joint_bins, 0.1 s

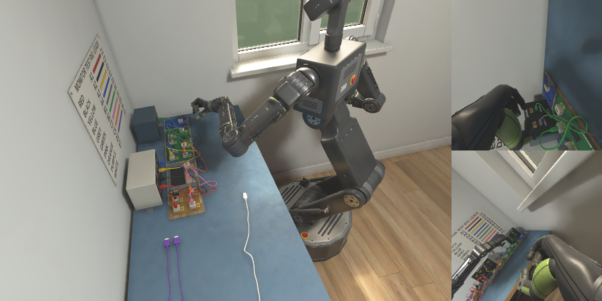R joints -35 13 7 131 93 -50 9, 279 -82 130, 0 100 -9, 100 0 -1, 9, tips 18 30 106, 18 64 108, 7 44 74, -10 40 66, -21 39 60. L joints 30 54 -45 111 -6 -57 7, 569 340 123, 56 65 -51, -80 59 -11, 9, tips 17 -30 107, 18 -64 108, 6 -44 74, -10 -40 66, -22 -39 60. Torso joints 426. Base. Camera -428 1081 898, 55 -53 -65, -74 -67 -9

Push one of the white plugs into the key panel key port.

127 128 129 128 130 127 127 23 128 128 128 128 128 128 128 128 128 128 128 128 128 128 128 128 128 128 129 128 127 128 25 128 128 128 128 128 128 128 128 128 128 128 128 128 128 128 128 121 118 127
